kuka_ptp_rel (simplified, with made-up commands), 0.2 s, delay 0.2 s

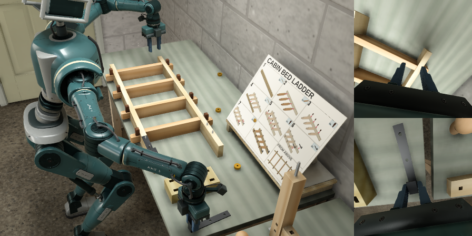R joints 84 93 -91 53 95 -85 -46, 271 -747 29, 0 0 -100, 10 -99 0, 25. L joints 100 49 -90 102 98 -96 -22, 460 221 133, 0 0 -100, 97 25 0, 39. Torso joints 270. Base. Camera -19 -1388 964, 28 75 -60, 94 -35 0

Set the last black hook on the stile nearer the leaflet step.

R: PTP_REL {A1 0.53, A2 0.17, A3 0.96, A4 0.22, A5 -0.94, A6 -1.15, A7 0.14}
R: GRIP(0.0)
